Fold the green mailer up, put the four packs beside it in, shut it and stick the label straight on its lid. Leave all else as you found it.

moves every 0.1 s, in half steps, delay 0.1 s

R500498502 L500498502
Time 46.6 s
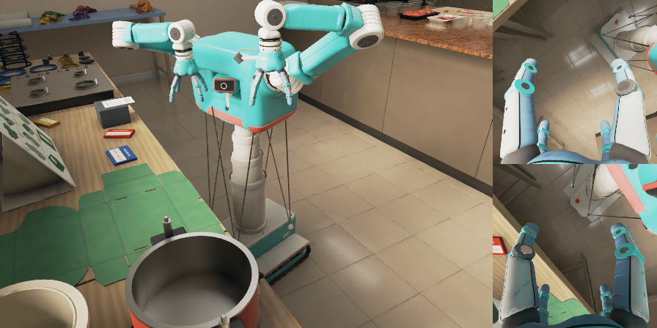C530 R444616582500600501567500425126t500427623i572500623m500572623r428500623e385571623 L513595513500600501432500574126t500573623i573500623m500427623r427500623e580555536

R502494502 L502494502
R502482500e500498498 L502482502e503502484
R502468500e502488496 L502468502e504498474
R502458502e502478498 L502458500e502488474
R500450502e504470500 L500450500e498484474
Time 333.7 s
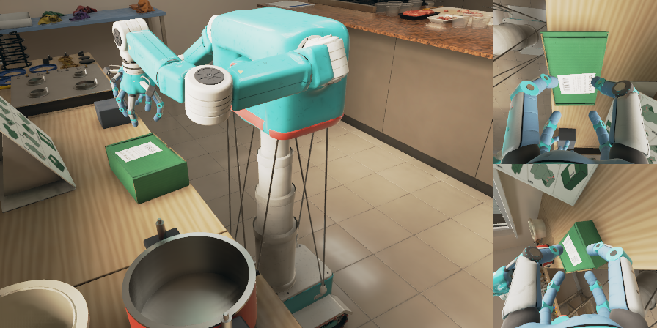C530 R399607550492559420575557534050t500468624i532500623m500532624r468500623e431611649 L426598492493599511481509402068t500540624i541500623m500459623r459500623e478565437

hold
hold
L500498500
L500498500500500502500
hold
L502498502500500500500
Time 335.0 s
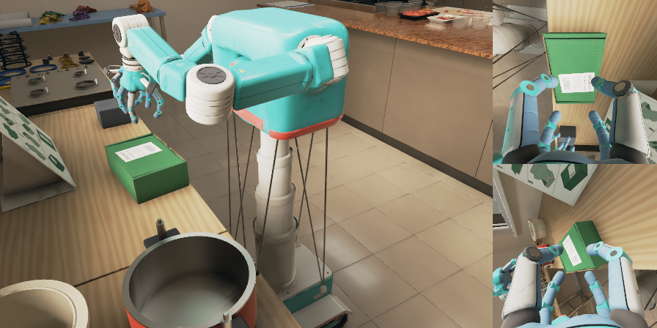C530 R399607550492559420575557534050t500468624i532500623m500532624r468500623e431611649 L426597491492599512481510402068t500540624i541500623m500459623r459500623e478564436

done
